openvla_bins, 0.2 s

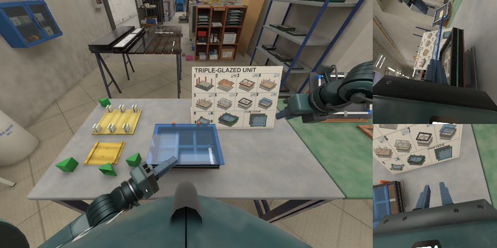R 329 -28 449, -1 22 97, 100 0 1, 24. L -43 120 428, 75 -45 48, 0 73 69, 4. Base. Head 0 45. Camera 548, 0 -71 -71

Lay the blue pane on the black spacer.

128 128 128 128 128 128 56 129 135 134 128 127 126 0 128 128 128 128 128
